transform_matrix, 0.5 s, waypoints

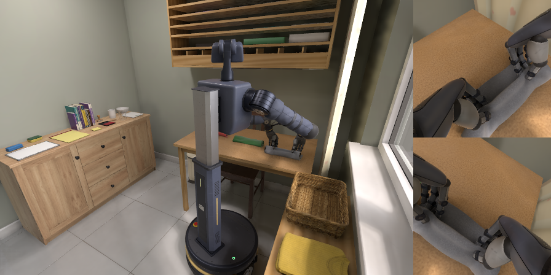R 568 -183 82, -48 2 -88, 83 34 -44, 7, tips 16 27 125, 21 48 125, 4 50 126, -12 48 122, -28 50 110. L 525 -57 82, -39 -35 -85, -91 -2 42, 8, tips 16 -31 125, 21 -54 126, 4 -54 126, -13 -49 122, -28 -50 110. Base. Camera -808 -811 788, 60 70 -39, 75 -66 -3
right matrix: -0.294 0.829 -0.476 0.568 0.939 0.343 0.017 -0.183 0.178 -0.442 -0.879 0.082; gripper: 0.007; thumb: 0.016 0.027 0.125; index: 0.021 0.048 0.125; middle: 0.004 0.050 0.126; ring: -0.012 0.048 0.122; little: -0.028 0.050 0.110
left matrix: 0.162 -0.905 -0.393 0.525 -0.936 -0.015 -0.351 -0.057 0.312 0.425 -0.850 0.082; gripper: 0.008; thumb: 0.016 -0.031 0.125; index: 0.021 -0.054 0.126; middle: 0.004 -0.054 0.126; ring: -0.013 -0.049 0.122; little: -0.028 -0.050 0.110
base: 0.000 0.000 0.000

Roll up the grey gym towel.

right matrix: -0.337 0.909 -0.246 0.579 0.923 0.370 0.102 -0.179 0.183 -0.193 -0.964 0.080; gripper: 0.041; thumb: 0.015 0.018 0.124; index: 0.021 0.076 0.126; middle: 0.004 0.074 0.125; ring: -0.012 0.074 0.121; little: -0.028 0.077 0.109
left matrix: 0.090 -0.982 -0.168 0.536 -0.961 -0.041 -0.274 -0.054 0.262 0.186 -0.947 0.078; gripper: 0.042; thumb: 0.015 -0.017 0.124; index: 0.021 -0.075 0.125; middle: 0.004 -0.075 0.125; ring: -0.013 -0.074 0.121; little: -0.028 -0.077 0.109
